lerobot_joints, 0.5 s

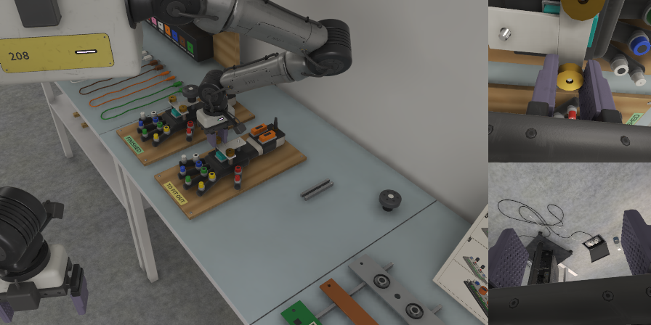R joints 69 13 -76 89 69 -98 72, 518 13 336, 0 0 -100, 0 100 0, 94. L joints -15 66 -105 124 -32 -65 -43, -136 305 92, 0 0 -100, 42 -91 0, 24. Torso joints 542. Base. Camera 936 260 958, -74 8 -67, 12 99 -1
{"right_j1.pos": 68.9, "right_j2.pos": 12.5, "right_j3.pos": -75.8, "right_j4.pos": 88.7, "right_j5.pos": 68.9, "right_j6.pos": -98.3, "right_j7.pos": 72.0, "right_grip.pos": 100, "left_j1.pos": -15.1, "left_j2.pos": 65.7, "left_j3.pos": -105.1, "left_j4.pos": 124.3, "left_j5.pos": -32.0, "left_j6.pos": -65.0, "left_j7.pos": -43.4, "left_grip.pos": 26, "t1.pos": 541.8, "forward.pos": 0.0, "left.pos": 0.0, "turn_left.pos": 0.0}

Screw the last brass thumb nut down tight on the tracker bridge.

{"right_j1.pos": 68.9, "right_j2.pos": 12.5, "right_j3.pos": -75.8, "right_j4.pos": 88.7, "right_j5.pos": 68.9, "right_j6.pos": -98.3, "right_j7.pos": 72.1, "right_grip.pos": 100, "left_j1.pos": -7.7, "left_j2.pos": 64.5, "left_j3.pos": -114.0, "left_j4.pos": 124.4, "left_j5.pos": -31.8, "left_j6.pos": -67.0, "left_j7.pos": -79.5, "left_grip.pos": 0, "t1.pos": 541.6, "forward.pos": 0.1, "left.pos": 0.1, "turn_left.pos": 0.0}
